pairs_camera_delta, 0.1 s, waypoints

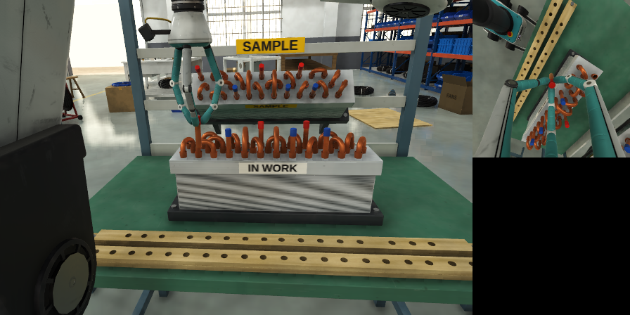R -83 -80 630, 3 93 36, 9 -36 93, 11, tips 0 -10 199, 11 6 199, -11 7 199. Base. Camera 405, -3 -93 -36

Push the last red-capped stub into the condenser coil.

position x=-28 y=-57 z=+61 rotation rx=-0.1 ry=+0.0 rz=-0.1 grip=-11 thumb thumb_x=+0 thumb_y=+7 thumb_z=-2 index index_x=-9 index_y=-4 index_z=-3 middle middle_x=+9 middle_y=-6 middle_z=-3
